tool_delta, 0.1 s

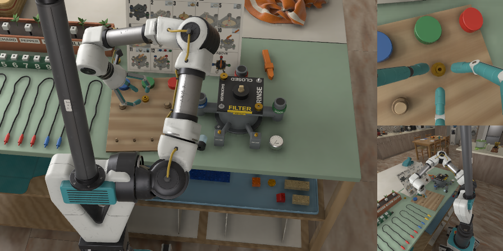R -203 1356 1088, 42 87 25, 65 -10 -75, 37, tips 0 -25 199, 22 12 200, -22 13 200. Base. Camera 1411, -2 82 57, 100 2 0

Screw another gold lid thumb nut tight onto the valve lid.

R507503504508462518501t500500500m500500500 B500500500
